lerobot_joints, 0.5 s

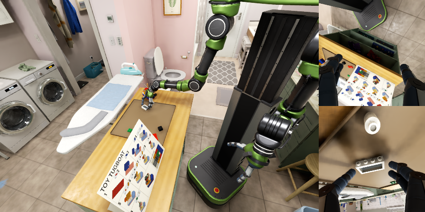R joints 64 7 72 27 -37 -166, 395 -623 33, 55 18 -82, -19 98 9, 75, tips 0 -46 146, 12 46 147, -12 45 147. L joints 6 -16 142 -9 -101 -128, 360 211 265, 4 -40 -92, 56 77 -31, 126, tips 0 75 145, 12 -74 147, -12 -74 147. Torso joints 802. Base. Camera 787 325 880, -37 -66 -65, -84 54 -6
{"right_j1.pos": 64.3, "right_j2.pos": 7.1, "right_j3.pos": 71.7, "right_j4.pos": 26.6, "right_j5.pos": -36.9, "right_j6.pos": -166.1, "right_grip.pos": 60, "right_thumb_x.pos": 0.0, "right_thumb_y.pos": -46.5, "right_thumb_z.pos": 145.9, "right_index_x.pos": 11.5, "right_index_y.pos": 46.0, "right_index_z.pos": 146.6, "right_middle_x.pos": -11.5, "right_middle_y.pos": 45.4, "right_middle_z.pos": 146.7, "left_j1.pos": 6.2, "left_j2.pos": -16.2, "left_j3.pos": 141.8, "left_j4.pos": -8.5, "left_j5.pos": -101.0, "left_j6.pos": -128.3, "left_grip.pos": 100, "left_thumb_x.pos": 0.0, "left_thumb_y.pos": 75.2, "left_thumb_z.pos": 145.4, "left_index_x.pos": 11.5, "left_index_y.pos": -74.1, "left_index_z.pos": 146.5, "left_middle_x.pos": -11.5, "left_middle_y.pos": -74.1, "left_middle_z.pos": 146.5, "t1.pos": 802.0, "forward.pos": 0.0, "left.pos": 0.0, "turn_left.pos": 0.0}

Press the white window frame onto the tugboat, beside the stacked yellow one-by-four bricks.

{"right_j1.pos": 64.3, "right_j2.pos": 7.7, "right_j3.pos": 69.0, "right_j4.pos": 27.8, "right_j5.pos": -35.1, "right_j6.pos": -167.6, "right_grip.pos": 60, "right_thumb_x.pos": 0.0, "right_thumb_y.pos": -46.8, "right_thumb_z.pos": 145.9, "right_index_x.pos": 11.5, "right_index_y.pos": 45.6, "right_index_z.pos": 145.9, "right_middle_x.pos": -11.5, "right_middle_y.pos": 45.8, "right_middle_z.pos": 146.7, "left_j1.pos": 6.2, "left_j2.pos": -16.2, "left_j3.pos": 141.8, "left_j4.pos": -8.6, "left_j5.pos": -101.1, "left_j6.pos": -128.2, "left_grip.pos": 100, "left_thumb_x.pos": 0.0, "left_thumb_y.pos": 75.2, "left_thumb_z.pos": 145.4, "left_index_x.pos": 11.5, "left_index_y.pos": -74.1, "left_index_z.pos": 146.5, "left_middle_x.pos": -11.5, "left_middle_y.pos": -74.1, "left_middle_z.pos": 146.5, "t1.pos": 801.9, "forward.pos": 0.0, "left.pos": 0.0, "turn_left.pos": 0.0}
